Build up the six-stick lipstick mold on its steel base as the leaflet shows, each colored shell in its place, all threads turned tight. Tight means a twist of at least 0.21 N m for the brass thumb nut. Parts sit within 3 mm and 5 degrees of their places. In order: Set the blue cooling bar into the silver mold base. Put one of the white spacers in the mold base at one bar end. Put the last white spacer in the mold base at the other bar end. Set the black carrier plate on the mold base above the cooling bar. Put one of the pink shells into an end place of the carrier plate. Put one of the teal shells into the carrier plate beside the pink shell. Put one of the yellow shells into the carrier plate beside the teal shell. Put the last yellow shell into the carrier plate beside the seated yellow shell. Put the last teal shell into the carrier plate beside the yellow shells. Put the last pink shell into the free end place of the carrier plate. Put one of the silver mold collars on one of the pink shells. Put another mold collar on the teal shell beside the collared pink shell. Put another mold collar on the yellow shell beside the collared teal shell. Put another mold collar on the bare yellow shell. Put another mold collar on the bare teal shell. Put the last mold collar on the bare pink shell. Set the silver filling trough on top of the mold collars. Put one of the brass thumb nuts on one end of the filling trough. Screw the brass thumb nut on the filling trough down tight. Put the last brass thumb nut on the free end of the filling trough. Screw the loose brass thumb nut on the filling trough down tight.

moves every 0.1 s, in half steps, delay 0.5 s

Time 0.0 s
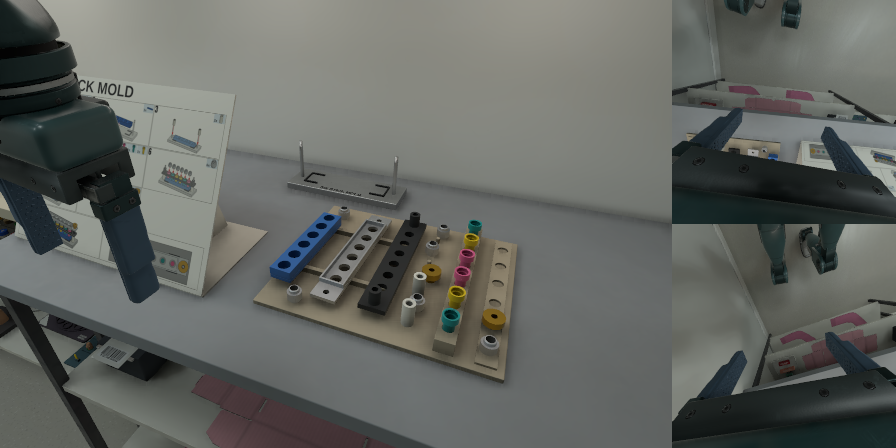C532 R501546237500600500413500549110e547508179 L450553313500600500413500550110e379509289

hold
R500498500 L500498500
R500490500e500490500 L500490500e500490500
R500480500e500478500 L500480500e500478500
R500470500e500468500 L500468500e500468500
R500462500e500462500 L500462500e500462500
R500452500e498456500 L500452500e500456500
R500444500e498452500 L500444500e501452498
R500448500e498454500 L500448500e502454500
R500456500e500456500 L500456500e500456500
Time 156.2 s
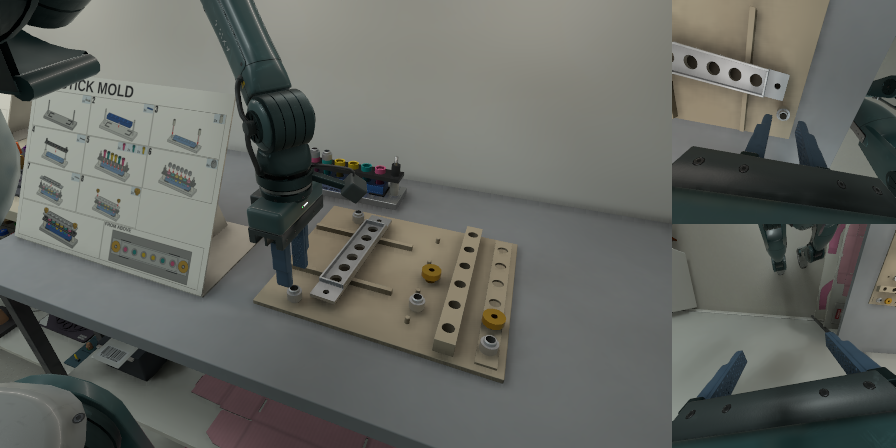C532 R511487221500600500509500600110e478449156 L482594360500600500459499409033e450481398

L499540503
L500534500
L499524498
L500512500
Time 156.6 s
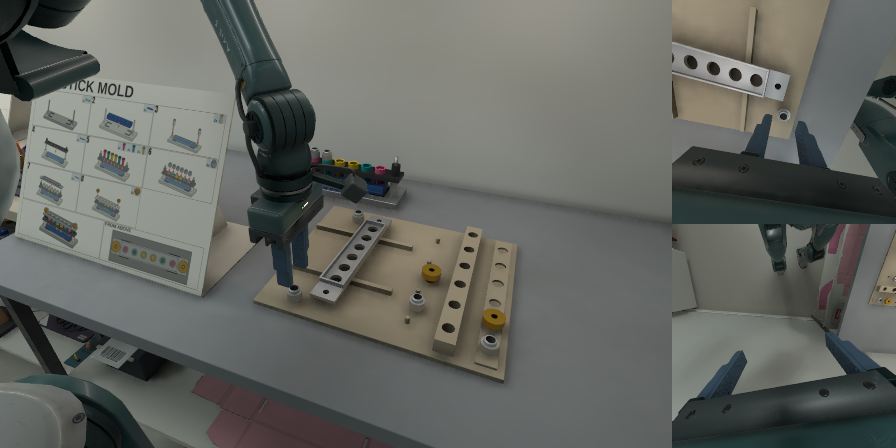C532 R511487221500600500509500600110e478449156 L482594360500600500459499409033e451482398

hold
hold
hold
L502500499500500500476
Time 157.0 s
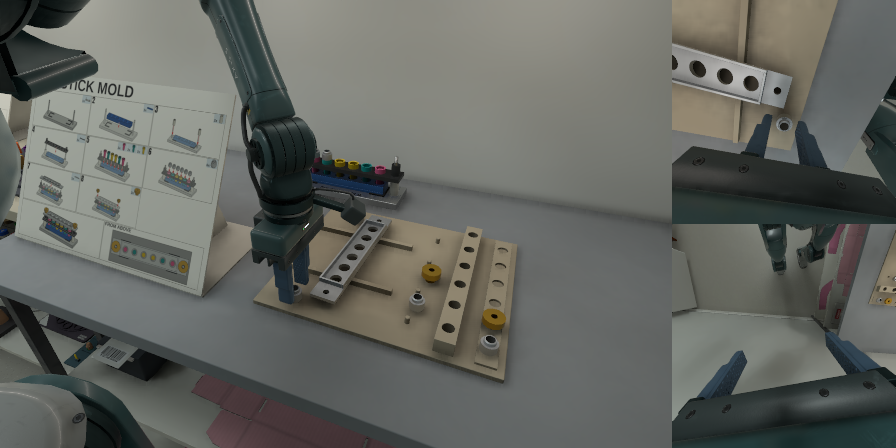C532 R511487221500600500509500600110e478449156 L482602361500600499459499409033e455488399

hold
hold
hold
hold
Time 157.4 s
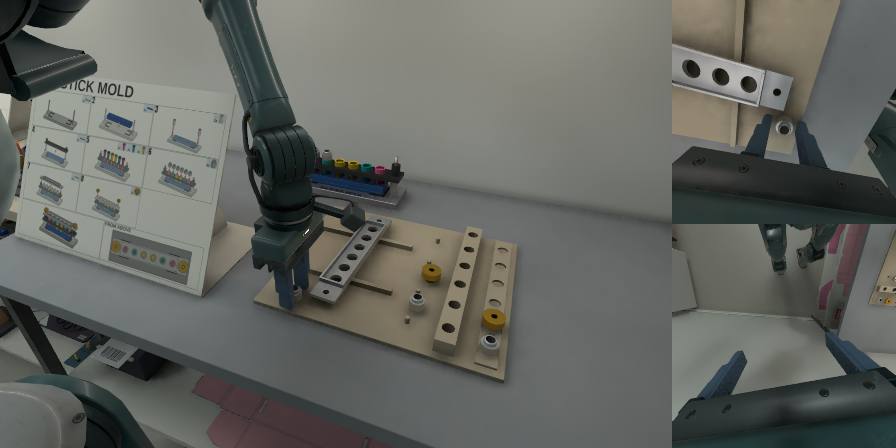C532 R511487221500600500509500600110e478449156 L482604361500600499459499409033e456489399

hold
hold
hold
L500492500
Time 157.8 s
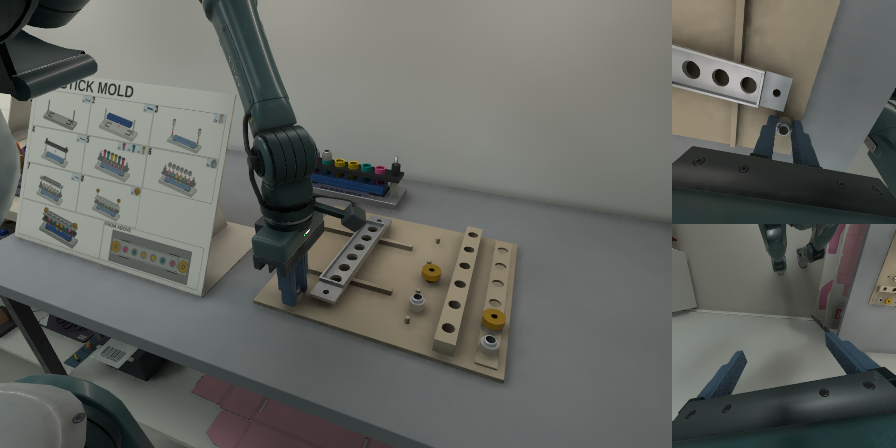C532 R511487221500600500509500600110e478449156 L482604360500600499459499409021e456490399

L500480500
L502472517
L507470544
L513472572
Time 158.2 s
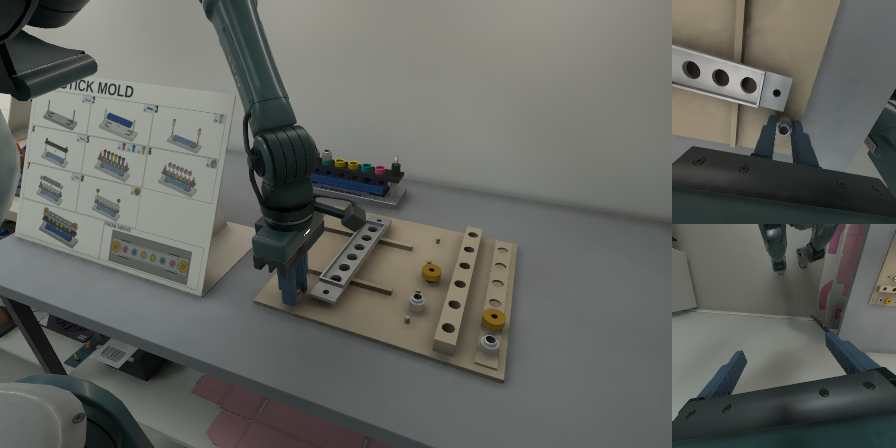C532 R511487221500600500509500600110e478449156 L482604360500600499459499409020e456490399

L517474593
L518476603
L518480608e482472491
L518482608
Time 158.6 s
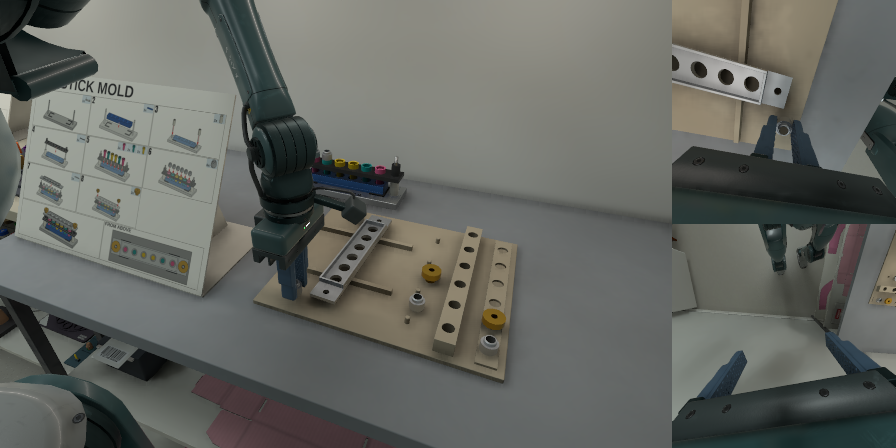C532 R511487221500600500509500600110e478449156 L482601361500600499459499409020e454486399

L520482607
L522482606
L519484605
L520484607
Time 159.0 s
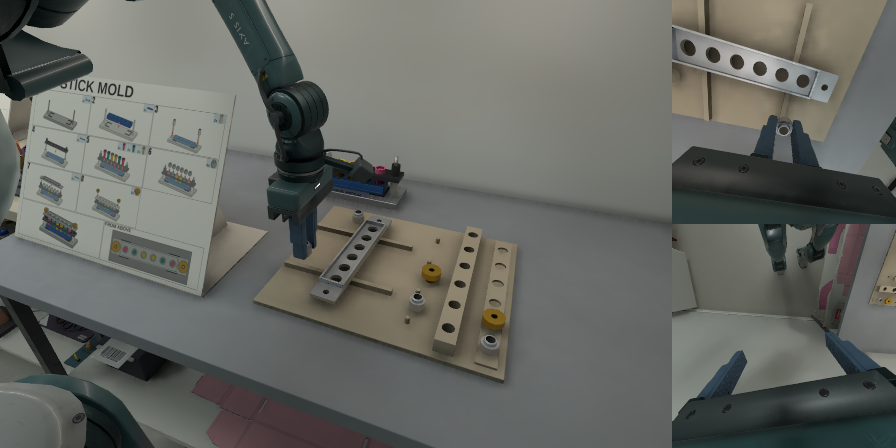C532 R511487221500600500509500600110e478449156 L486595379500600499459499409020e449477397

L519484605
L520484607
L519486605
L518488599
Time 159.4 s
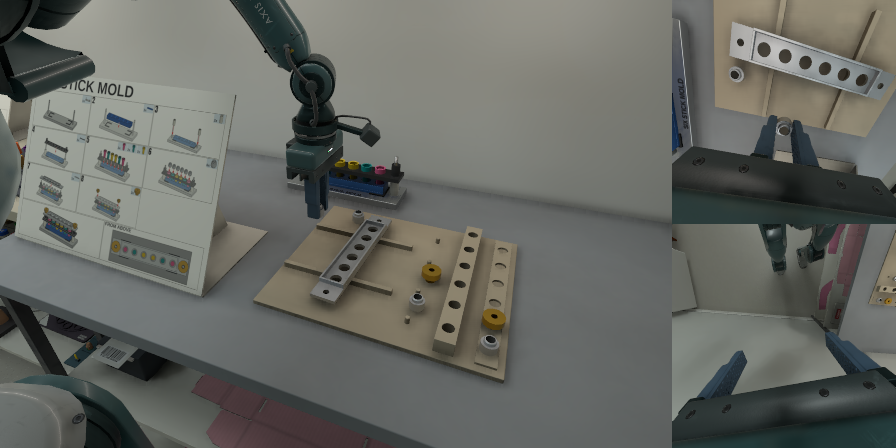C532 R511487221500600500509500600110e478450156 L491592402500600499459499409020e447475396

L515490589
L513492577
L510496562
L509500547
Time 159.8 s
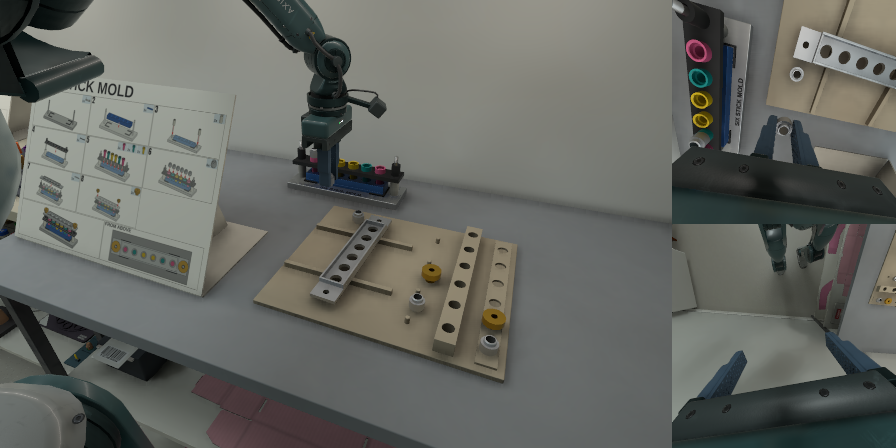C532 R511487221500600500509500600110e478450156 L496588426500600499459499409020e450482398

L505504531
L503504519
hold
hold
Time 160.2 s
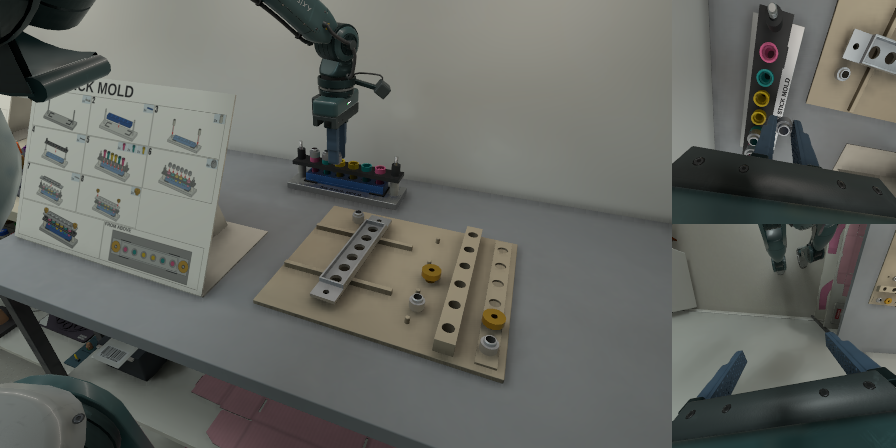C532 R511487221500600500509500600110e478450156 L499586442500600499459499409020e455488399

hold
hold
hold
L500502500
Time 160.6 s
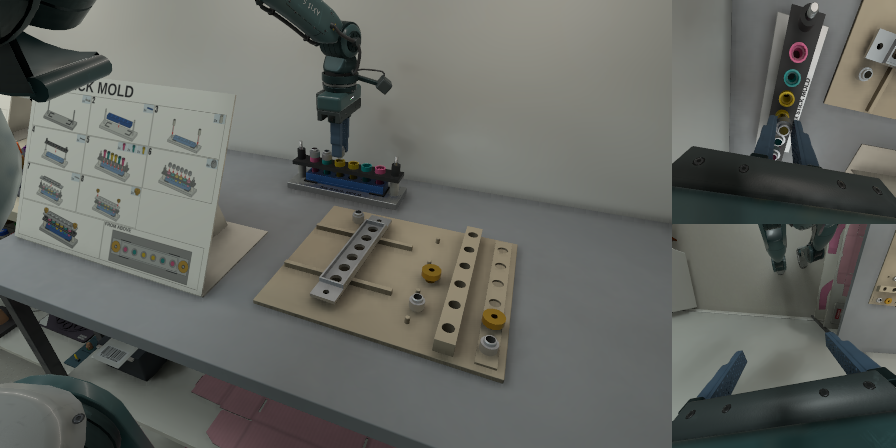C532 R511487221500600500509500600110e478450156 L500587449500600499459499409020e459493399

L500506500
L502508499
L502510499
L500512500
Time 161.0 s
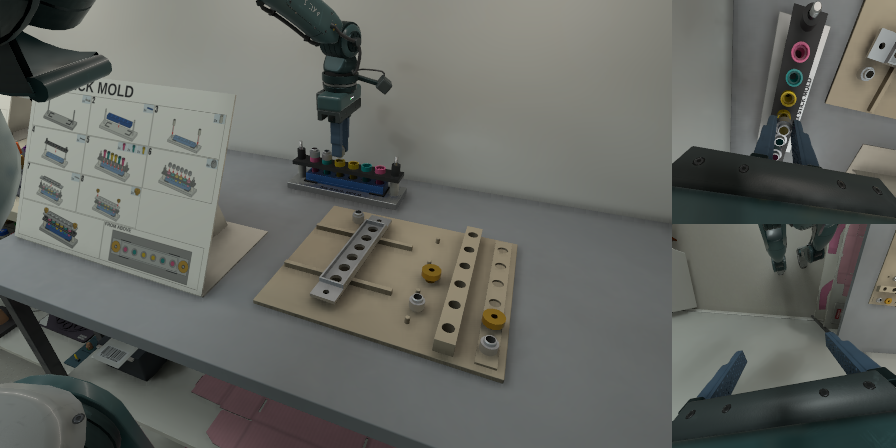C532 R511487221500600500509500600110e478449156 L500587450500600500459500409020e459494399

L498512501
L500510500
L500508500
hold
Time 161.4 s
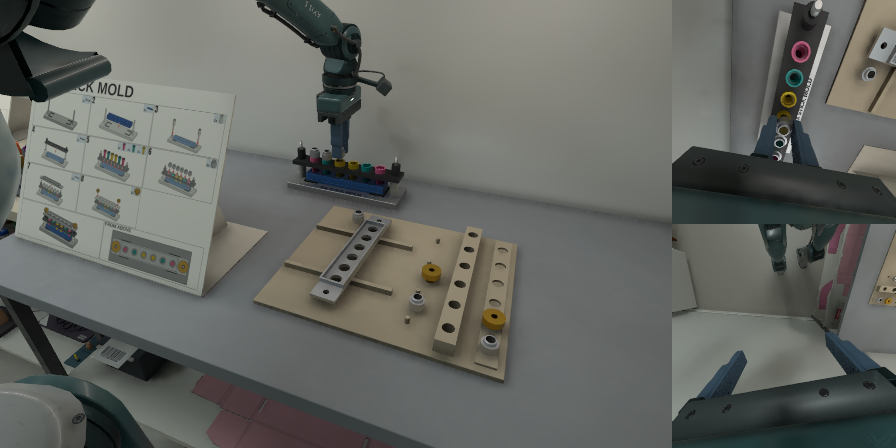C532 R511487221500600500509500600110e478449156 L501588450500600500459500409020e460494399

hold
hold
L500502500500500500513
hold
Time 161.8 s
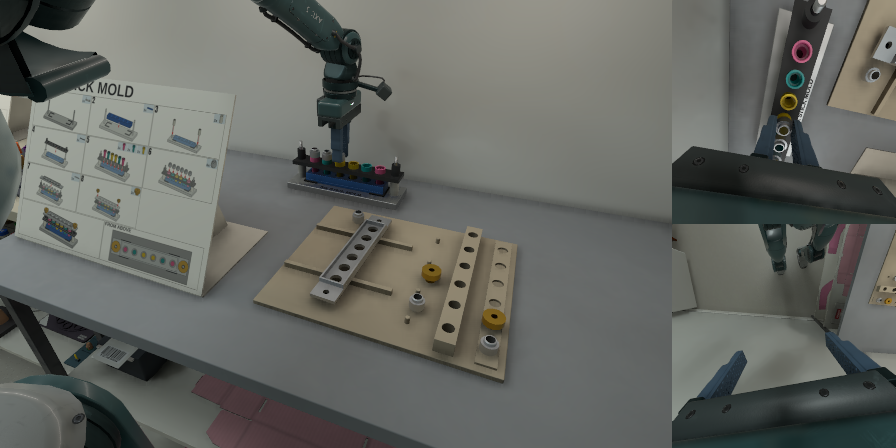C532 R511487221500600500509500600110e478449156 L501590450500600500459500409020e461495399

hold
hold
L500488500
L500468500
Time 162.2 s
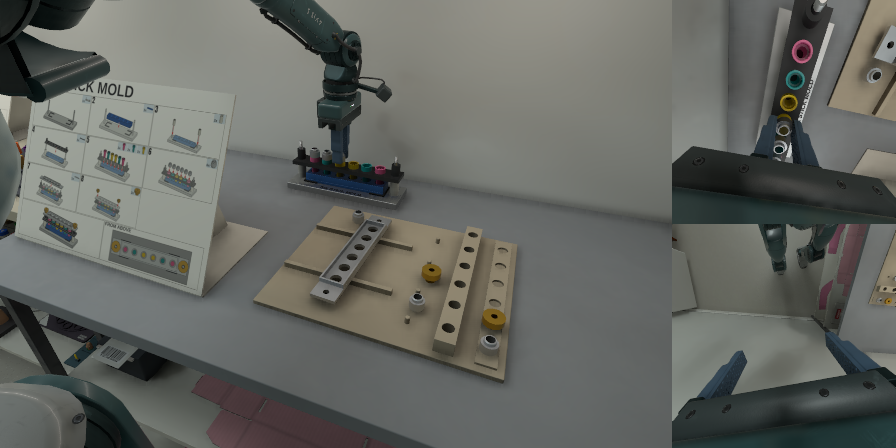C532 R511487221500600500509500600110e478449156 L501590450500600500459500409020e461496399

L502456487
L509458461
L516476435e461466498
L520502417
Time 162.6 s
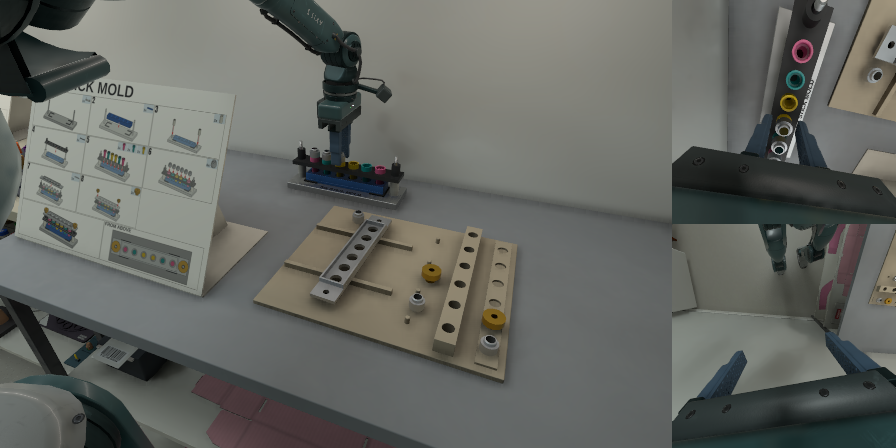C532 R511487221500600500509500600110e478449156 L501591450500600500459500409033e461496399

L520522410
L521530412
L520530417
L516528428
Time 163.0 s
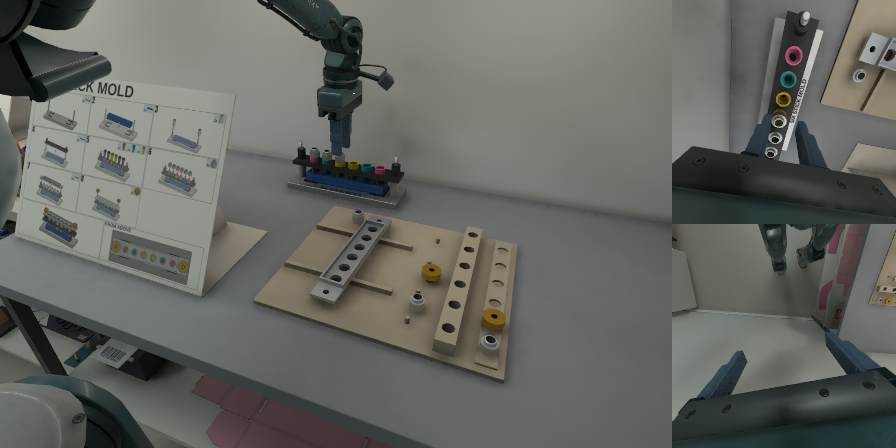C532 R511487221500600500509500600110e478449156 L501583446500600500459500409033e456490399

L513526443
L512524453
L507522467
L505518479
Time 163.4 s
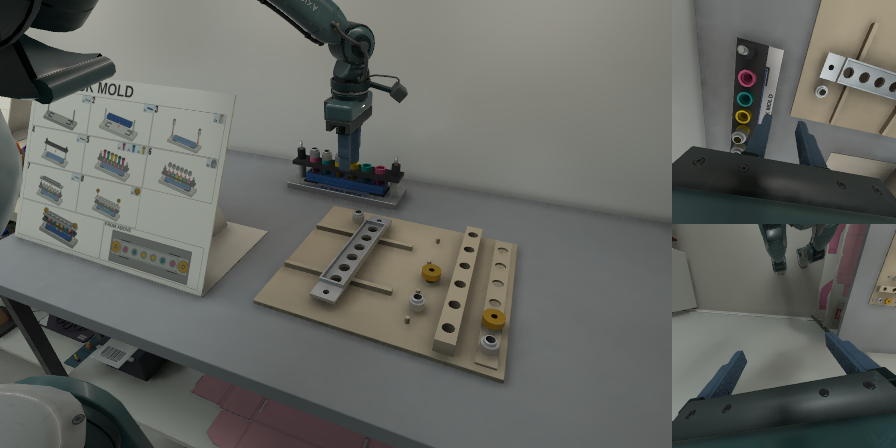C532 R511487221500600500509500600110e478450156 L505586429500600500459500409033e452486399

L502512490
L500506496
hold
hold
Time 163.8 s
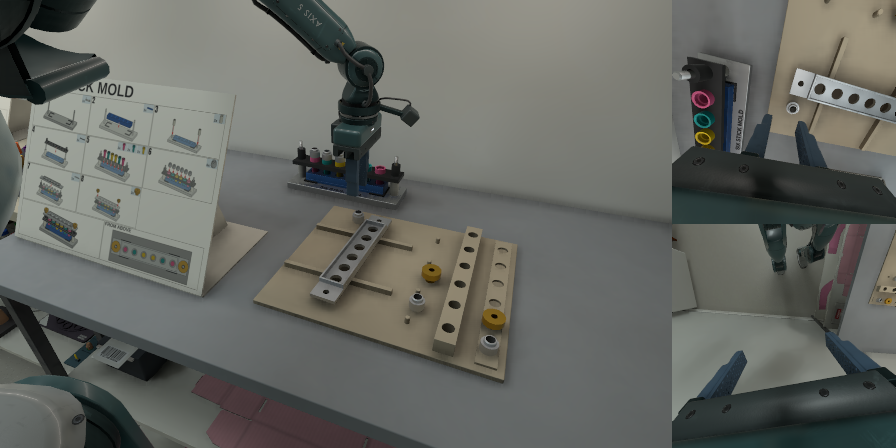C532 R511487221500600500509500600110e478450156 L508591416500600500459500409033e454486399

hold
hold
L500514500
L500530500
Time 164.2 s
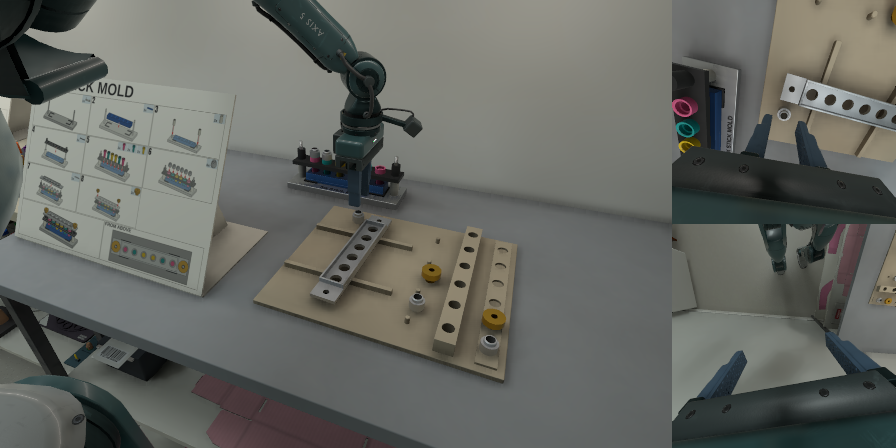C532 R511487221500600500509500600110e478450156 L508594413500600500459500409033e455487399

L500542500
L499540503
L500532500
L500524500
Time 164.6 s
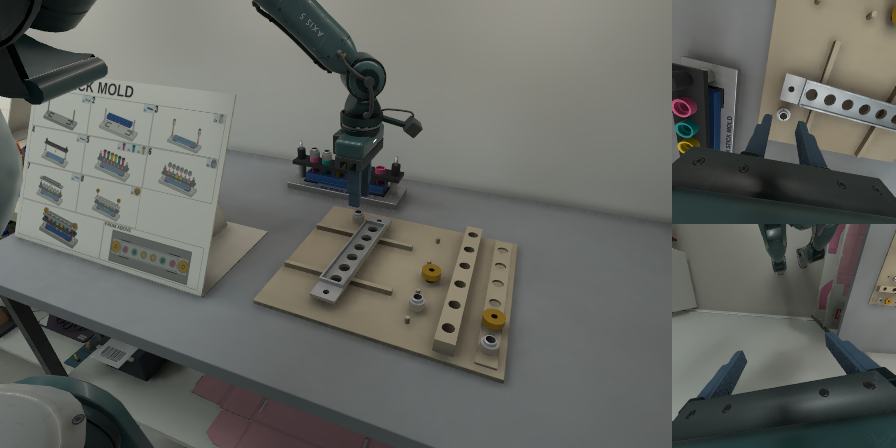C532 R511487221500600500509500600110e478450156 L508594413500600500459500409033e455488399

hold
hold
L500500500
hold
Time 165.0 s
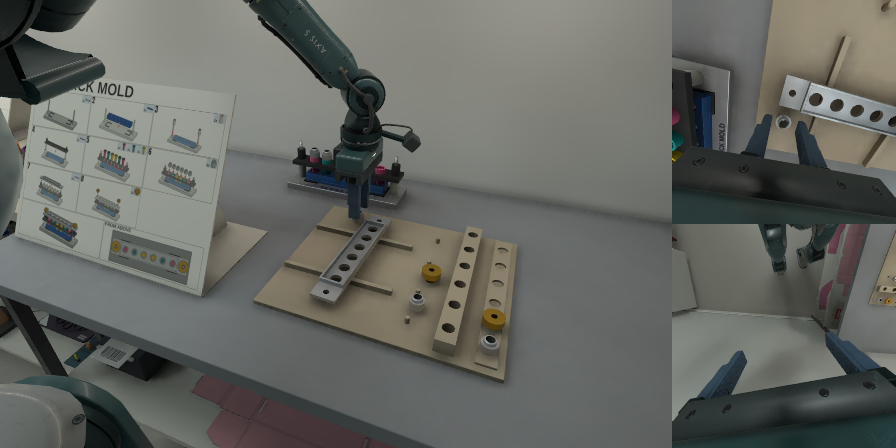C532 R511487221500600500509500600110e478450156 L508602413500600499459499409033e459492399

L500500500500500500476
hold
hold
hold
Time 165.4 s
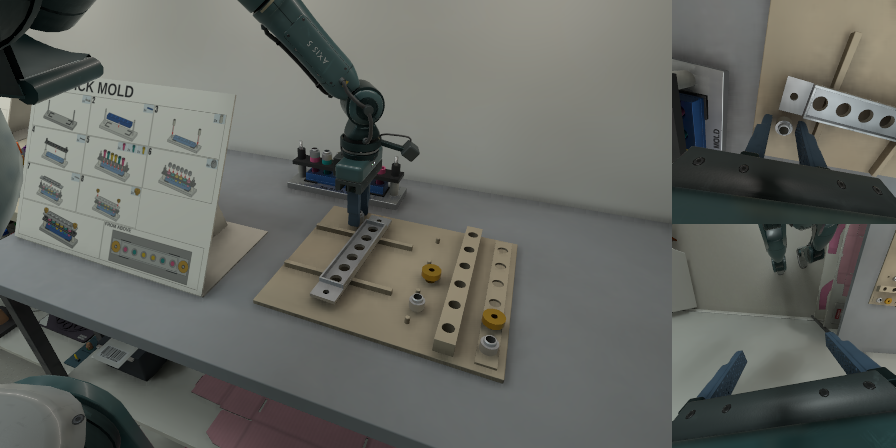C532 R511487221500600500509500600110e478450156 L508604413500600500459499409033e459493399

hold
hold
hold
hold
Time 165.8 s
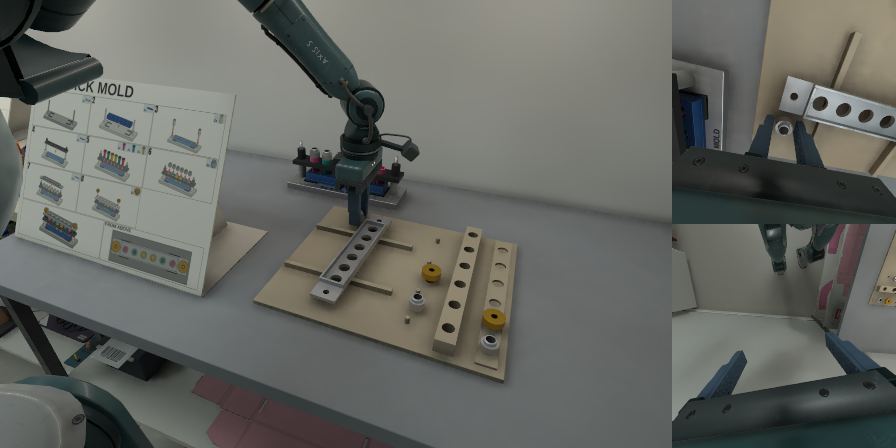C532 R511487221500600500509500600110e478450156 L508604413500600500459500409023e459493399

L500498500
L500488500
L499474503
L499456514
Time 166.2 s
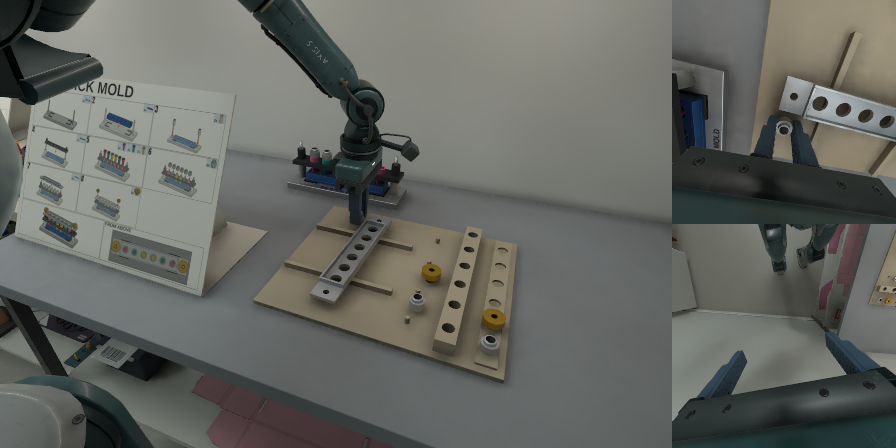C532 R511487221500600500509500600110e478450156 L508604413500600500459500409020e459493399

L500446530
L498446553
L497454576
L496464586
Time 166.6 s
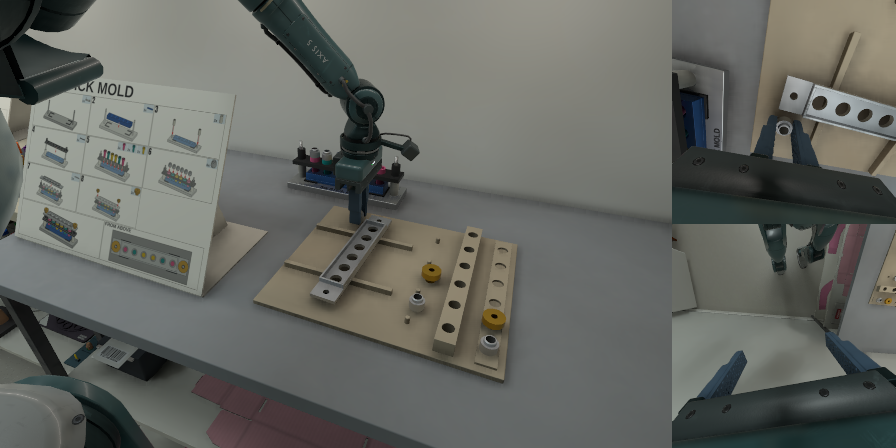C532 R511487221500600500509500600110e478450156 L508604413500600500459499409020e459493399

L496472583
L498480573
L497484567500500500500
L498490556
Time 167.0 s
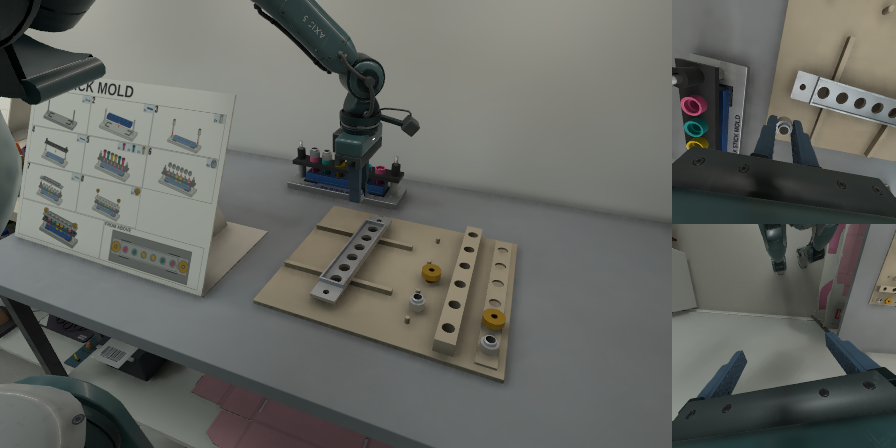C532 R511487221500600500509500600110e478450156 L508594419500600500459500409020e455488399

L498494544
L500500530
L499506519
hold
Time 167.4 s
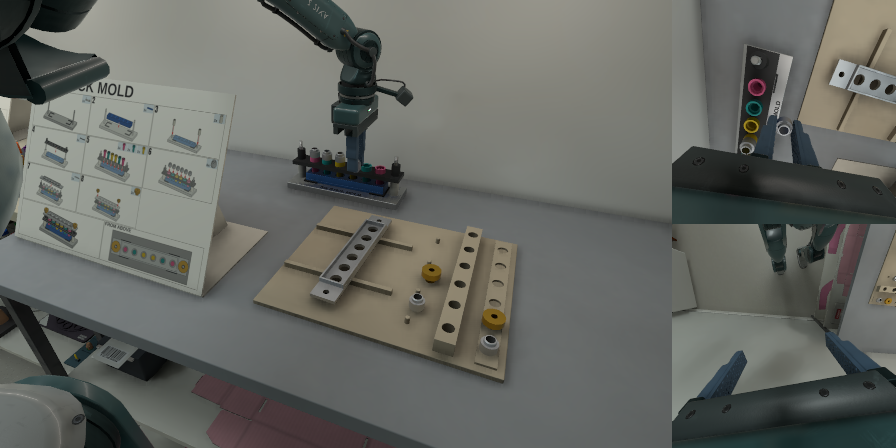C532 R511487221500600500509500600110e478450156 L508587436500600499459499409020e457490399

hold
hold
hold
hold
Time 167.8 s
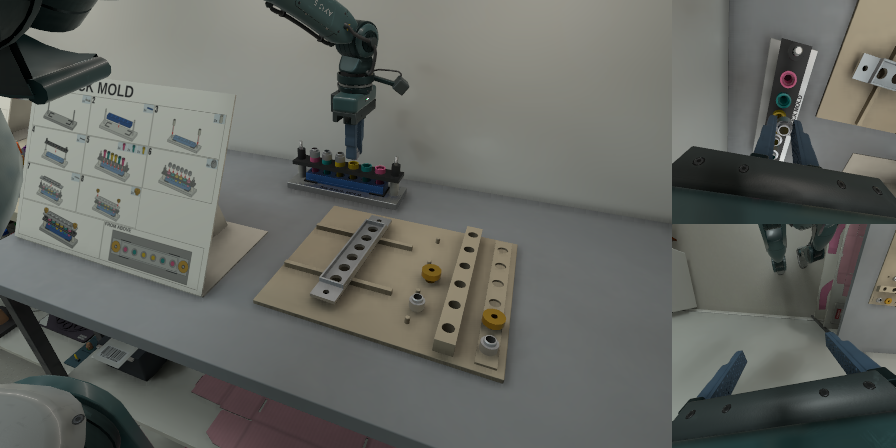C532 R511487221500600500509500600110e478450156 L508586446500600499459499409020e461495399

L501502502
L501506502
L500508500
L498510501
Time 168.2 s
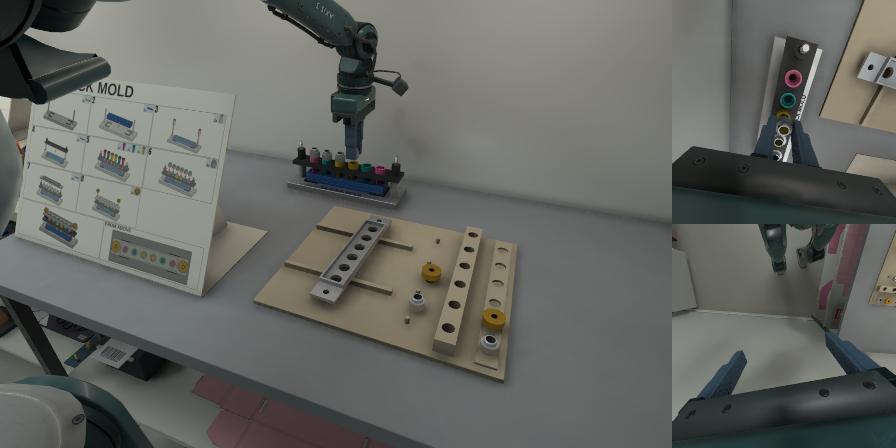C532 R511487221500600500509500600110e478450156 L507587446500600499459499409020e461496399

L498510501
L500512500
L502510499
L502508499
